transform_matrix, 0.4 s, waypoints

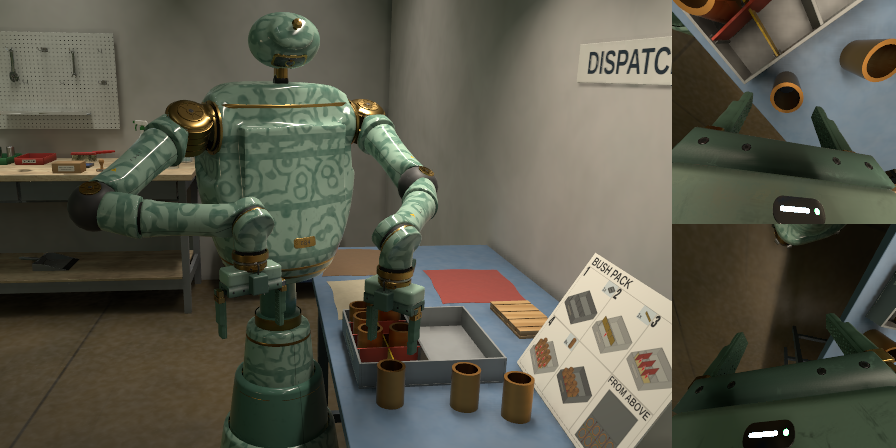R 352 -239 156, 0 0 -100, 0 100 0, 110. L 506 -12 129, -2 0 -100, 95 30 -1, 83. Base. Camera 1352 -695 634, -81 53 -24, 54 84 1
right matrix: -1.000 0.000 0.003 0.352 0.000 1.000 -0.001 -0.239 -0.003 -0.001 -1.000 0.156; gripper: 0.110
left matrix: -0.303 0.953 -0.015 0.506 0.953 0.303 0.003 -0.012 0.007 -0.014 -1.000 0.129; gripper: 0.083
base: 0.000 0.000 0.000

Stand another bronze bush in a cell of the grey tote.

left matrix: -0.304 0.953 -0.004 0.514 0.953 0.304 0.001 -0.017 0.003 -0.004 -1.000 0.129
